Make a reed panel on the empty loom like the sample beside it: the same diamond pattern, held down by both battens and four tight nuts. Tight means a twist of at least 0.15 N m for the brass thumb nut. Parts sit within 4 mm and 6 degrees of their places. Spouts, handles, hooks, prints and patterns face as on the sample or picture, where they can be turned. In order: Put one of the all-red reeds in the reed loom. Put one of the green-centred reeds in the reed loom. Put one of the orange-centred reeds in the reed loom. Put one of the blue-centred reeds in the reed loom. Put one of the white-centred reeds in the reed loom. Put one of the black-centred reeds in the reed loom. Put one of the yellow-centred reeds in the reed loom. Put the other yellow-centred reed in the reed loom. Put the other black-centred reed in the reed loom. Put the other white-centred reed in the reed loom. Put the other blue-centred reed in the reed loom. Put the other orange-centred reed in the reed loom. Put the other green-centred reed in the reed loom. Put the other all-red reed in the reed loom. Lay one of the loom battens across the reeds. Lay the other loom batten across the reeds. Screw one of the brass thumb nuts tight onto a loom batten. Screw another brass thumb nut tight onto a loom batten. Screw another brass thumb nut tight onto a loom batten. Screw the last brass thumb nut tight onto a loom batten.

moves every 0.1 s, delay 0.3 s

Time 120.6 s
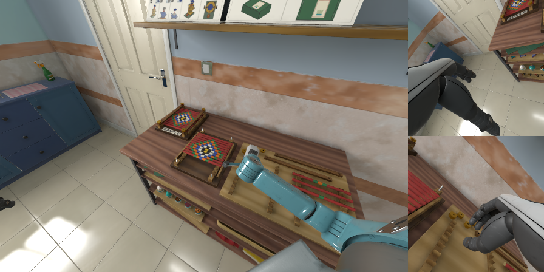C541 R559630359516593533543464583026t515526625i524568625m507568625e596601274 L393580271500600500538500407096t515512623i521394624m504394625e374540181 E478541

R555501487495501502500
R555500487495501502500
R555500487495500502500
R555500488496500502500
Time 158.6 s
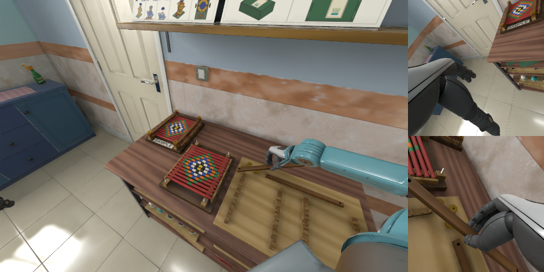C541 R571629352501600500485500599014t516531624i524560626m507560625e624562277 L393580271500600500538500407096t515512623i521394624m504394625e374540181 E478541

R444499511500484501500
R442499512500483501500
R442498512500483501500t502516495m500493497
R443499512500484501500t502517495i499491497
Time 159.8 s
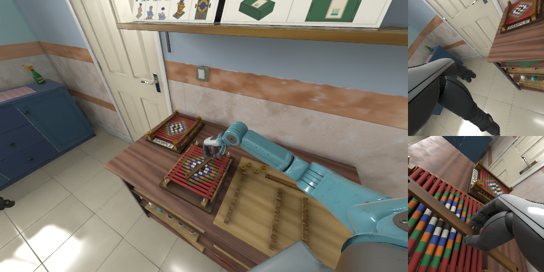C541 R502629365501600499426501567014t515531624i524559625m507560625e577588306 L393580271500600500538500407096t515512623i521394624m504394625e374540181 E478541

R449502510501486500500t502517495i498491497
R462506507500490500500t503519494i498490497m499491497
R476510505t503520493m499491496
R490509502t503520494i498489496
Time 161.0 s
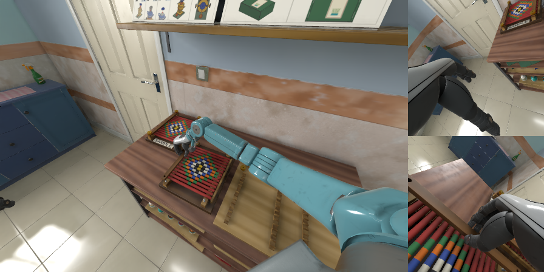C541 R473632371500600500411501545014t516531624i524559625m506560625e548583314 L393580271500600500538500407096t515512623i521394624m504394625e374540181 E478541

R499505500t502517495m500493497
R500505500
R500505500
R500506500t502516495
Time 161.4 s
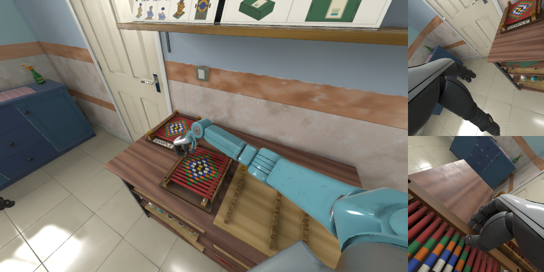C541 R473634371499600499410499543014t516530624i524559625m506560625e547583313 L393580271500600500538500407096t515512623i521394624m504394625e374540181 E478541

R500500500
hold
hold
hold
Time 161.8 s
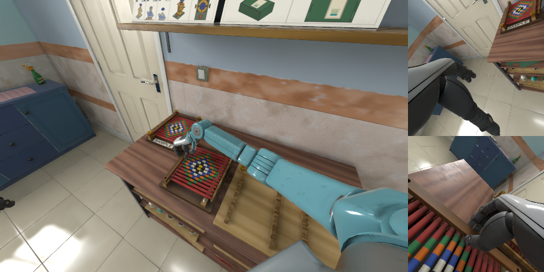C541 R472635371499600500410499543014t516530624i524559625m507559625e547583313 L393580271500600500538500407096t515512623i521394624m504394625e374540181 E478541

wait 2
R500500500
R500494499
R500489500t502515496i498492497m499494498
R500491500
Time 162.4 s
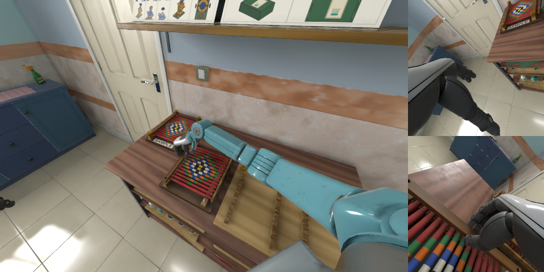C541 R472635371499600499410499543014t516530624i524559625m507559625e547583313 L393580271500600500538500407096t515512623i521394624m504394625e374540181 E478541

R500496500
hold
hold
R500501500500500499500t502514496m500495498
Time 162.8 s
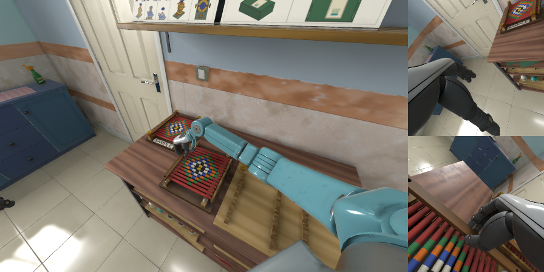C541 R472632370499600500410499543014t516530624i524559625m506560625e548583314 L393580271500600500538500407096t515512623i521394624m504394625e374540181 E478541

R500503500500501499500
R499505500501502499500t502513496i499492498
R499506500
R500505500
R500505500t501512497i498493497
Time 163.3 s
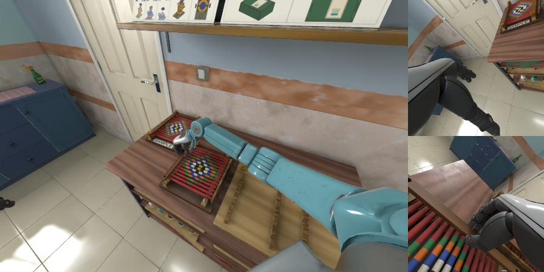C541 R472633371500600500410500545014t516530624i524559625m507560625e547583313 L393580271500600500538500407096t515512623i521394624m504394625e374540181 E478541

R500505500t501511497m499496498
R500505500
R500505500t502513497i499493498
R500505500t502516495i499491497m500494497
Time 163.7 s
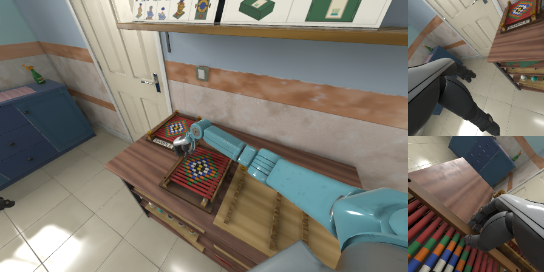C541 R472635371500600500411500545014t516530624i524559625m507560625e547584313 L393580271500600500538500407096t515512623i521394624m504394625e374540181 E478541

R500505500t502518495m500493498
R500505500t502517495
R500506500t502516496
R500506499t502514496m500494497
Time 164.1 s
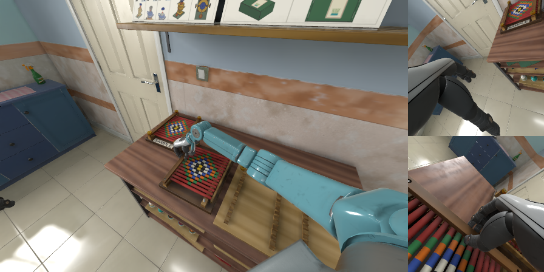C541 R472637371500600500411500545014t516531624i524559625m506560625e546584313 L393580271500600500538500407096t515512623i521394624m504394625e374540181 E478541

R500505500t502512497i498492498m500495498
R500503500t501510497i498494498m500496498
Rt501508498m499497499
Rt501506498i499495498m499498499
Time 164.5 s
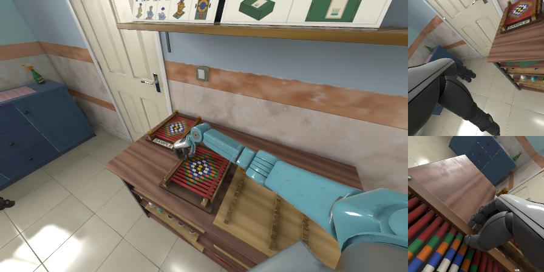C541 R472640371501600500411500545014t516530625i524559626m507560626e546585312 L393580271500600500538500407096t515512623i521394624m504394625e374540181 E478541

hold
Rt501509498
Rt501507499i500497499
Rt500502500i500499500m500499500
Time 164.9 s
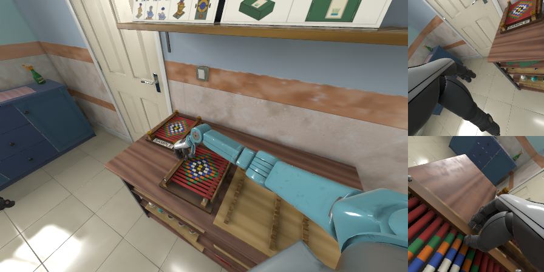C541 R472640371500600500411500545015t516529625i524559625m506560626e546585312 L393580271500600500538500407096t515512623i521394624m504394625e374540181 E478541

Rt500499500i500501500m500501500
Rt500498500i499501500m500502500
Rt500498500i499502500m500502500
Rt500497500i500503500m500503500
Rt500494500i500508500m500508500
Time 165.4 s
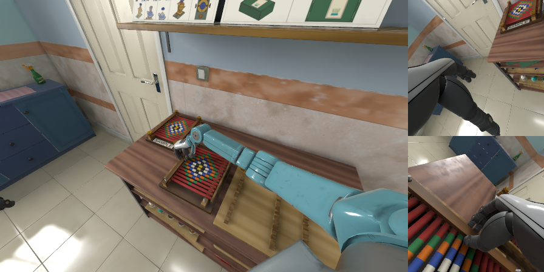C541 R472640371500600500411500545018t515528625i524561626m506561626e546585312 L393580271500600500538500407096t515512623i521394624m504394625e374540181 E478541

Ri500509500m500509500
Rt500497500i500507500
hold
hold
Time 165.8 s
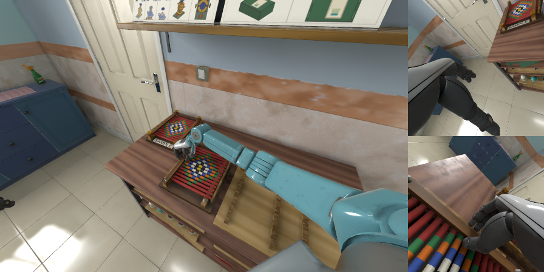C541 R472640371500600500411500545030t515523625i523568626m506568626e546585312 L393580271500600500538500407096t515512623i521394624m504394625e374540181 E478541

hold
R500497500
R500489500
R505481499500502500500
R518475495500507500500
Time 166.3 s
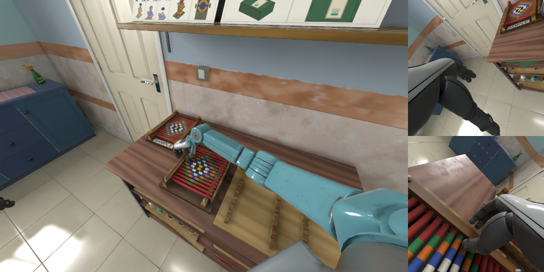C541 R472639371501600500411500545034t515522625i523571626m506571626e546585312 L393580271500600500538500407096t515512623i521394624m504394625e374540181 E478541

R532476491500513500500
R544485489500516500500
R551495487499517500500
R553500486499517500500
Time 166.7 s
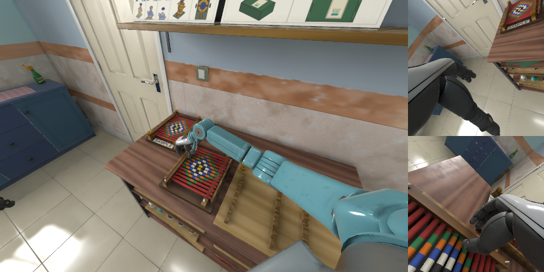C541 R479630369501600501415500553034t515522625i523571626m506571626e556586312 L393580271500600500538500407096t515512623i521394624m504394625e374540181 E478541

R553500485499518500500
R553500485500518500500
R553501486500517500500
R553501486500517500500
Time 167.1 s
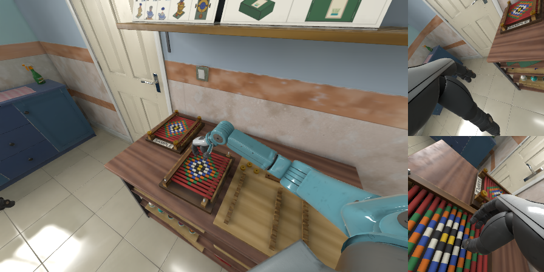C541 R501629363500600500431500573034t515522625i523571626m506571626e576590305 L393580271500600500538500407096t515512623i521394624m504394625e374540181 E478541

R553501486499517499500
R553501486499518499500
R553501486500518500500e539483477
R554501486500517500500
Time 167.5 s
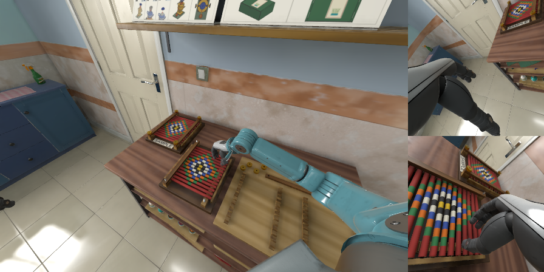C541 R523629357500600500452500588034t515522625i523571626m506571626e595589295 L393580271500600500538500407096t515512623i521394624m504394625e374540181 E478541

R554500486500517500500
R553501486499518499500
R553501486499518499500
R554501486500518500500
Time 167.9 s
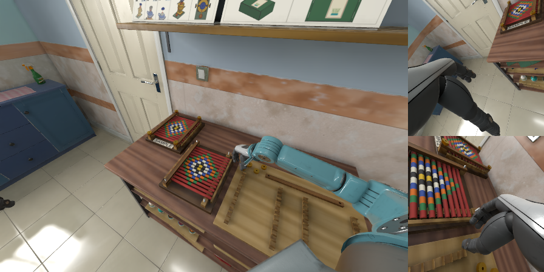C541 R546629352500600500475500597034t515522625i523571626m506571626e611581284 L393580271500600500538500407096t515512623i521394624m504394625e374540181 E478541

R553501486500517500500
R552501485499517500500e518478471
R553501486499517499500
R555502485500518499500
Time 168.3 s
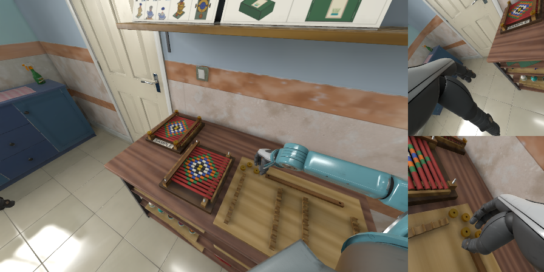C541 R568629346500600500501500600034t515522625i523571626m506571626e623566275 L393580271500600500538500407096t515512623i521394624m504394625e374540181 E478541

R555502485500518499500
R555501485500518499500
R553505486500517499500e499505468
R546516487500514499500
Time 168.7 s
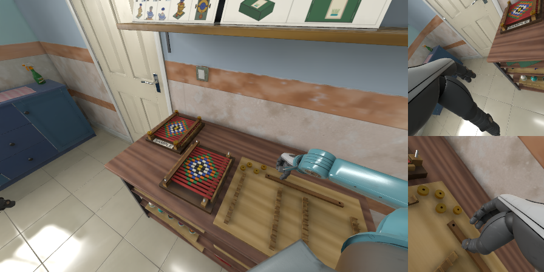C541 R590630341500600500525500597034t515522625i523571626m506571626e627567258 L393580271500600500538500407096t515512623i521394624m504394625e374540181 E478541

R536524490500510499500
R520525495
R507521498
R501512500
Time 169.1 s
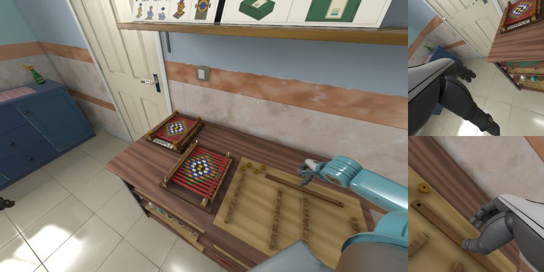C541 R609635335500600500545500590034t515522625i523571626m506571626e626570247 L393580271500600500538500407096t515512623i521394624m504394625e374540181 E478541

hold
hold
R501510499t500505500i500498500m500498500
R502519498499501501500t500509500i500492500m500492500
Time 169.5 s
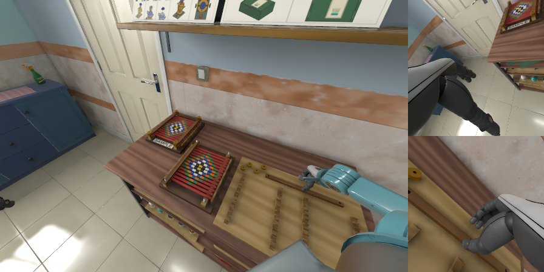C541 R611641335501600500545500589034t515522625i523571626m506571626e625572247 L393580271500600500538500407096t515512623i521394624m504394625e374540181 E478541

R502521498i500489500m500494500
R501516500t500507499i500494499m500494499e498504503
R500509500t500502499m500498499
Rt501512496i500495498m500493497
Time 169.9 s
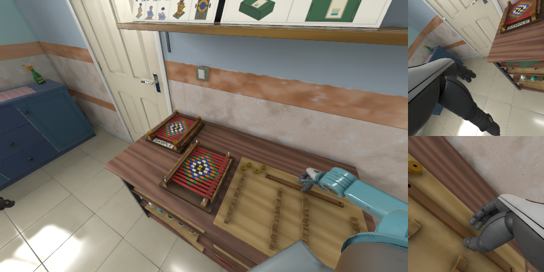C541 R612647334500600499546501589021t515529625i523564626m506566626e623574247 L393580271500600500538500407096t515512623i521394624m504394625e374540181 E478541

Rt502525490i498488496m500488495
Rt504537483i497481493m499482492
R500498500t504537482i497480492m499482491
R500494500
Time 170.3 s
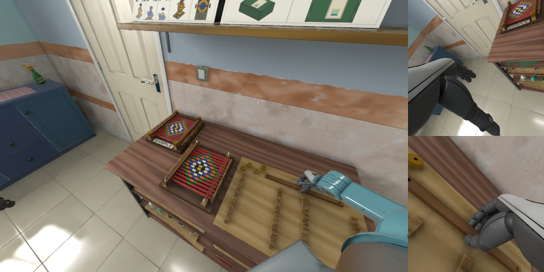C541 R612649335500600499546501589014t516533624i524562625m506562625e623575248 L393580271500600500538500407096t515512623i521394624m504394625e374540181 E478541

R500487500t505535482i497481492
R499479500500499500500t504532484i496484493m498484492
R496466501500497500500t504529487i497486495m498486494
R490457502500495500500t504526489i498487495m498487494e504491494
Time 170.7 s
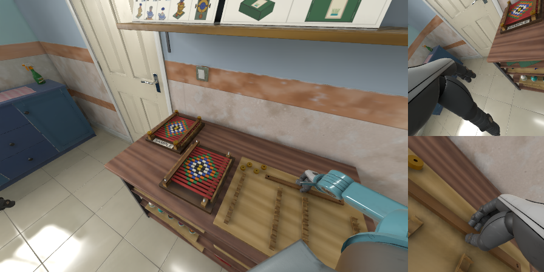C541 R612647334500600499546501589012t515534624i525561625m508562625e624574247 L393580271500600500538500407096t515512623i521394624m504394625e374540181 E478541

R474463505500490500500t503524490m499488495e502496501
R458476507500486500500t503523491i498488496e502497512
R448487509500483500500t503522492m499489495e503495523
R445496508500482500500t503521492e503495529
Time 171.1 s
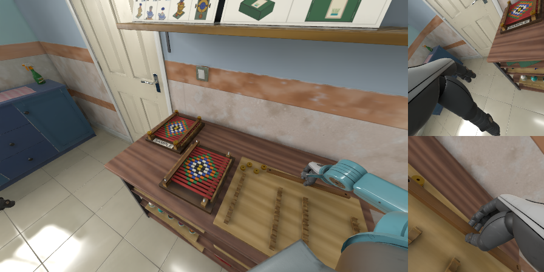C541 R607632335500600499539501592013t515534624i524561625m507562625e626570246 L393580271500600500538500407096t515512623i521394624m504394625e374540181 E478541

R447499508500481500500i498489496
R450500508500480501500
R452499508500480501500t503523491i498488496
R455500507500480501500t503524490i498487495m499488494
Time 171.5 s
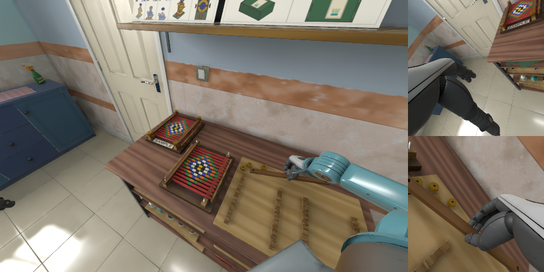C541 R585628338501600500514500599013t516533624i523562625m507562625e627568258 L393580271500600500538500407096t515512623i521394624m504394625e374540181 E478541

R457500507500480501500t503525490
R460500506500481501500
R462499506500481501500t503526489i498486495m499487494
R463499506500480501500t503527489
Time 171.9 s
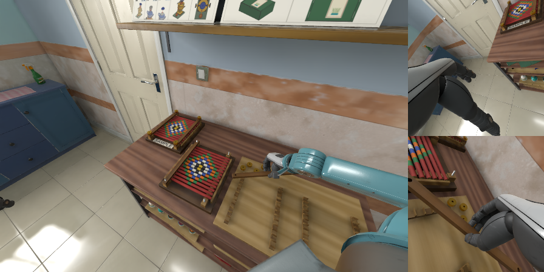C541 R566628341500600500485500599013t516533624i523562625m506562624e625563272 L393580271500600500538500407096t515512623i521394624m504394625e374540181 E478541

R464499506500480501500
R464500506500480501500
R465499506500480500500
R467499505500481500500
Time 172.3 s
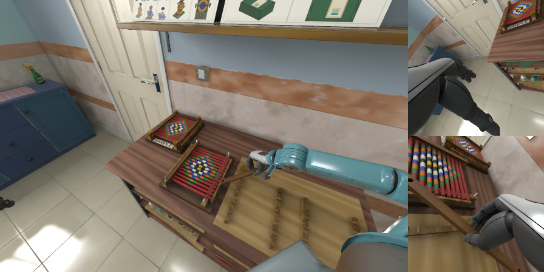C541 R550628344500600499458501591013t516534624i523562625m506561624e620568281 L393580271500600500538500407096t515512623i521394624m504394625e374540181 E478541

R468499505500481501500
R469500505500480501500
R470500505500480500500
R470500504500481500500t502526489
